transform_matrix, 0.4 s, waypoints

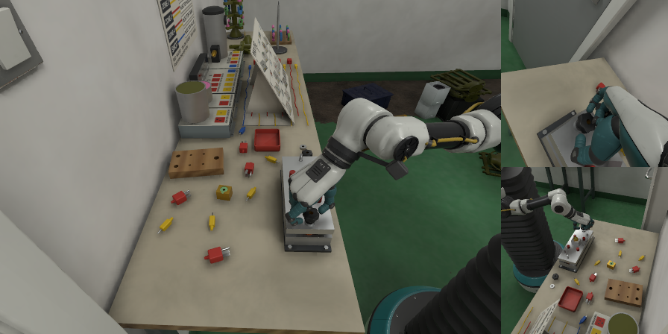R 479 -299 84, 0 1 -100, 99 14 0, 25, tips 17 19 107, 16 75 108, 7 44 72, -10 40 64, -22 40 56. Base. Camera 696 -2 550, -22 -71 -67, -94 33 -4
matrix: -0.141 0.990 -0.003 0.479 0.990 0.141 0.008 -0.299 0.008 -0.002 -1.000 0.084; gripper: 0.025; thumb: 0.017 0.019 0.107; index: 0.016 0.075 0.108; middle: 0.007 0.044 0.072; ring: -0.010 0.040 0.064; little: -0.022 0.040 0.056
base: 0.000 0.000 0.000

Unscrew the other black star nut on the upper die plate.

matrix: 0.705 0.709 -0.001 0.477 0.709 -0.705 0.001 -0.300 -0.001 -0.001 -1.000 0.085; thumb: 0.016 0.019 0.107; middle: 0.007 0.043 0.074; ring: -0.010 0.040 0.066; little: -0.021 0.040 0.059
